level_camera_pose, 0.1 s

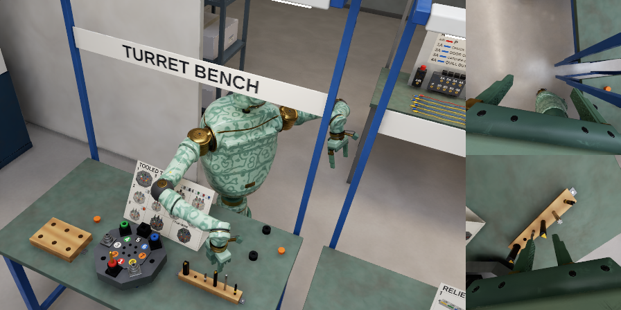R 28 1344 962, -1 100 0, 58 0 -82, 34. L 594 1182 1475, 25 94 -21, -68 1 -74, 110. Base. Camera 1511, 4 63 78, 100 -7 0
R507836490499600500558500418034 L648795619525594479432501426110 B500500500

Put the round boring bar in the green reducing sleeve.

R507838490499600500561500420034
